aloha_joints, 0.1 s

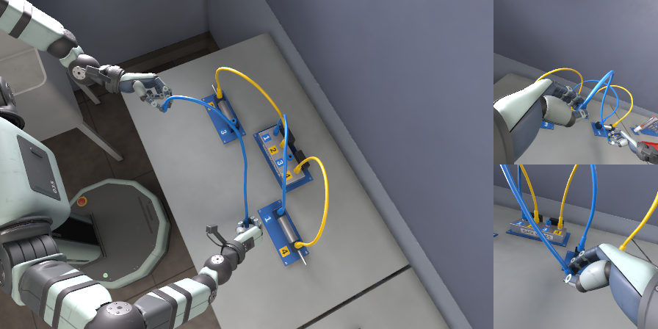R joints 137 41 -8 105 -24 4 -12, 548 -302 72, 17 57 -80, 97 -23 4, 8, tips 14 29 104, 19 50 105, 6 48 105, -8 36 47. L joints 164 14 10 140 -31 36 40, 458 18 303, 25 -94 -24, -96 -27 5, 8, tips 13 -30 104, 19 -51 105, 4 -50 105, -8 -36 47. Torso joints 658. Base. Camera 452 -400 1009, 17 26 -95, 91 -42 5
[2.863, 0.245, 0.178, 2.438, -0.548, 0.635, 0.690, 0.10, 0.013, -0.030, 0.104, 0.019, -0.051, 0.105, 0.004, -0.050, 0.105, -0.008, -0.036, 0.047, 2.391, 0.720, -0.146, 1.837, -0.412, 0.065, -0.218, 0.10, 0.014, 0.029, 0.104, 0.019, 0.050, 0.105, 0.006, 0.048, 0.105, -0.008, 0.036, 0.047, 0.658, 0.000, 0.000, 0.000]

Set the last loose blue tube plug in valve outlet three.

[2.926, 0.106, 0.202, 2.442, -0.413, 0.666, 0.914, 0.00, 0.014, -0.049, 0.096, 0.018, -0.041, 0.102, 0.005, -0.040, 0.100, -0.008, -0.035, 0.048, 2.469, 0.684, -0.130, 1.969, -0.313, 0.256, -0.084, 0.00, 0.015, 0.047, 0.097, 0.018, 0.042, 0.102, 0.005, 0.039, 0.101, -0.008, 0.036, 0.047, 0.658, 0.000, 0.000, 0.000]
